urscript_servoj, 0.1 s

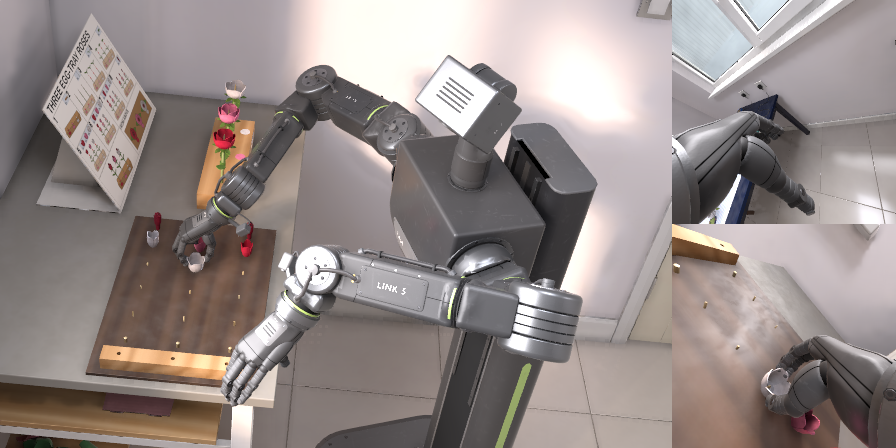R joints 50 76 -75 120 33 -55 68, 465 -315 40, 0 0 -100, 100 -9 0, 30, tips 13 16 104, 20 60 106, 5 59 105, -8 34 55, -18 33 49. L joints -17 131 32 118 93 -65 74, 484 272 352, 0 0 -100, -94 -34 0, 81, tips 13 10 103, 18 -89 104, 3 -90 105, -11 -90 102, -24 -88 86. Torso joints 689. Base. Camera 726 1116 1402, -28 -71 -65, -95 29 10
servoj([0.8687, 1.3179, -1.3127, 2.0994, 0.5819, -0.9588, 1.1819]) # right
rq_move(159) # right
set_thumb([0.013, 0.016, 0.104]) # right
set_index([0.020, 0.060, 0.106]) # right
set_middle([0.005, 0.059, 0.105]) # right
set_ring([-0.008, 0.034, 0.055]) # right
set_little([-0.018, 0.033, 0.049]) # right
servoj([-0.3041, 2.2875, 0.5639, 2.0638, 1.6184, -1.1385, 1.2858]) # left
rq_move(0) # left
set_thumb([0.013, 0.010, 0.103]) # left
set_index([0.018, -0.089, 0.104]) # left
set_middle([0.003, -0.090, 0.105]) # left
set_ring([-0.011, -0.090, 0.102]) # left
set_little([-0.024, -0.088, 0.086]) # left
set_torso([0.689])
set_base([0.000, 0.000, 0.0000])

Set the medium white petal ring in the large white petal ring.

servoj([0.8759, 1.3218, -1.3083, 2.1062, 0.5941, -0.9665, 1.1753]) # right
rq_move(208) # right
set_thumb([0.013, 0.026, 0.103]) # right
set_index([0.019, 0.056, 0.105]) # right
set_middle([0.005, 0.056, 0.104]) # right
set_ring([-0.008, 0.034, 0.053]) # right
set_little([-0.017, 0.033, 0.048]) # right
